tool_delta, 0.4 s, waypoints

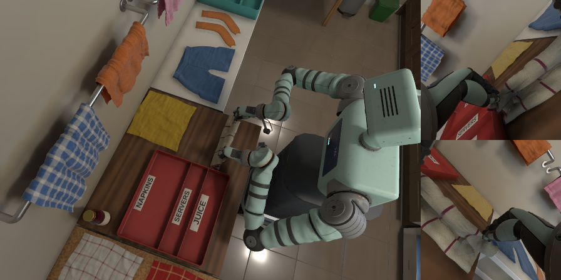R 194 930 485, -30 95 9, -90 -31 30, 0, tips 14 37 105, 19 42 106, 3 39 106. L 131 933 307, -29 95 10, 90 31 -30, 0, tips 13 -32 105, 18 -42 105, 3 -39 105. Base. Camera 1024, 8 92 37, 100 -8 0

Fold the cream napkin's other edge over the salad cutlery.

R500477502486500500500t505540475i494473483m502486491 L500519503513499499500t505463477i497524485m502513492 B500500500
